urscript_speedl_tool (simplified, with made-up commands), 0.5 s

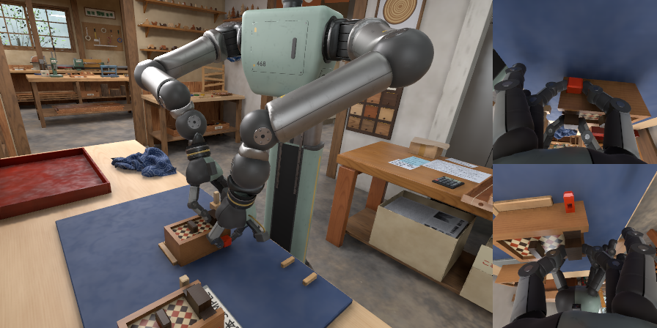R -66 372 589, 28 91 -30, 78 -3 63, 18, tips 0 -20 144, 23 77 145, 0 16 146, -23 78 145. L -30 414 542, -20 94 29, -78 3 -63, 17, tips 0 18 144, 23 -80 145, 0 -16 146, -23 -82 144. Base. Camera 460, 2 37 93, 100 -5 0

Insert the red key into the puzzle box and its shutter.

right: speedl(in_tool([-0.006, 0.014, -0.058, 0.00, 0.00, 0.00]), a=5)
right: rq_move(211)
right: set_thumb([0.000, -0.011, 0.001])
right: set_index([0.000, 0.000, 0.000])
right: set_middle([0.000, 0.018, 0.004])
right: set_ring([0.000, 0.000, 0.000])
left: speedl(in_tool([0.000, -0.002, 0.000, 0.00, 0.00, 0.00]), a=5)
left: rq_move(251)
left: set_thumb([0.000, 0.000, 0.000])
left: set_index([0.000, 0.000, 0.000])
left: set_middle([0.000, 0.000, 0.000])
left: set_ring([0.000, 0.000, 0.000])
set_base([0.000, 0.000, 0.000])
